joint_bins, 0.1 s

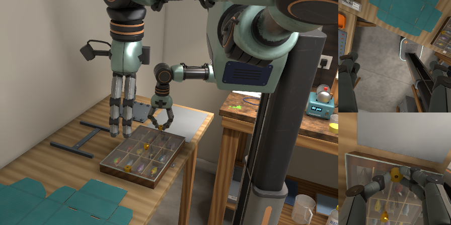R joints -29 23 122 21 -91 -164, 261 -305 68, -1 2 -100, -100 7 1, 13, tips 0 -15 144, 12 16 146, -12 16 146. L joints 11 117 140 -63 78 -46, 314 327 460, 0 0 -100, 0 -100 0, 126, tips 0 75 145, 12 -74 147, -12 -74 147. Torso joints 934. Base. Camera 230 903 763, 0 -89 -46, -100 -3 7

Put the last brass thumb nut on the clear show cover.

128 128 128 128 128 128 1 128 128 128 128 128 128 128 128 128 128 128 128 128 128 128 255 128 128 128 128 128 128 128 128 128 128 128 128 128
